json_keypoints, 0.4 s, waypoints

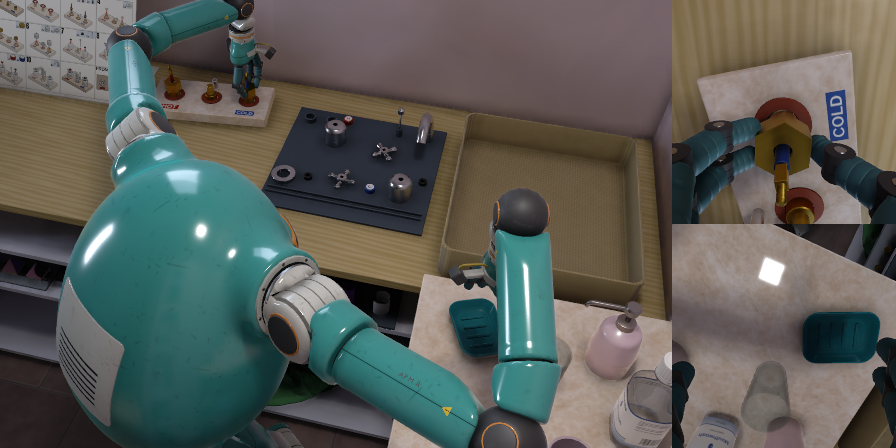R 303 -382 254, 0 1 -100, 50 87 0, 126, tips 0 -75 146, 12 74 147, -12 74 147. L 504 558 76, 1 -1 -100, -88 -48 -1, 32, tips 0 24 145, 12 -25 146, -12 -25 146. Base. Camera -335 -725 1187, 46 51 -73, 75 -66 1
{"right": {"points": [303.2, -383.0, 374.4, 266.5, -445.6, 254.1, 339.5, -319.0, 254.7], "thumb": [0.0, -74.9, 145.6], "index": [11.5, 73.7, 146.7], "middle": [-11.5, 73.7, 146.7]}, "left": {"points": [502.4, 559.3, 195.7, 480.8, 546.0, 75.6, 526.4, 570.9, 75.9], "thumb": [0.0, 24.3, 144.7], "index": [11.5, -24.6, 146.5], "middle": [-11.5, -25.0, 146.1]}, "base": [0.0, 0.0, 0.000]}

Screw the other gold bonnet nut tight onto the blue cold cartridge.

{"right": {"points": [303.0, -383.1, 374.3, 266.3, -445.7, 254.0, 339.2, -319.1, 254.6], "index": [11.5, 73.6, 146.8], "middle": [-11.5, 73.6, 146.8]}, "left": {"points": [502.4, 559.2, 194.7, 480.2, 538.2, 74.9, 524.7, 577.6, 74.5], "thumb": [0.0, 28.9, 145.1], "index": [11.5, -29.0, 146.8], "middle": [-11.5, -29.1, 146.4]}, "base": [0.0, -0.1, 0.000]}
